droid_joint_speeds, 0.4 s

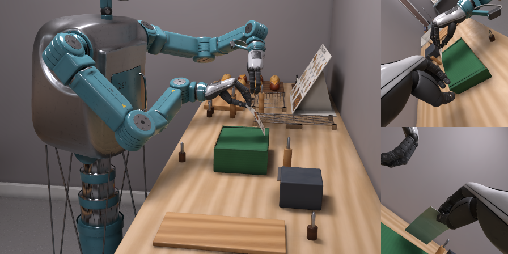R joints 52 4 -77 105 -38 -78 72, 515 101 195, 77 17 -61, 60 13 79, 0, tips 15 41 123, 21 50 125, 4 51 125. L joints 64 60 -41 98 98 -81 -35, 484 286 203, 0 0 -100, -39 92 0, 20, tips 15 -29 124, 21 -64 125, 5 -64 125. Torso joints 317. Base. Camera 958 -1477 593, -36 89 -28, 93 38 0

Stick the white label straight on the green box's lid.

[-0.03, 0.00, -0.02, -0.03, -0.04, 0.02, 0.03, 1.00, 0.000, 0.000, 0.000, 0.000, 0.000, 0.000, 0.000, 0.000, 0.000, 0.00, 0.01, 0.00, 0.00, 0.00, 0.00, -0.01, 0.80, 0.000, 0.000, 0.000, 0.000, 0.000, 0.000, 0.000, 0.000, 0.000, 0.000, 0.000, 0.000, 0.000]
